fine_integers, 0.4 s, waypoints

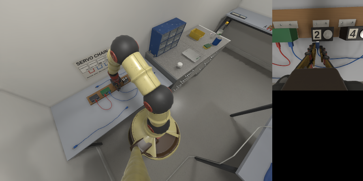R 542 48 868, 0 0 -100, 8 -100 0, 14. Base. Camera 32 157 1728, 39 -26 -88, -55 -84 0
54220,4762,86750,-31351,-1219,65,1379,0,0,0

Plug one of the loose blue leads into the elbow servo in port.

56076,4863,87127,-31353,-1236,-15,0,2,-4,0
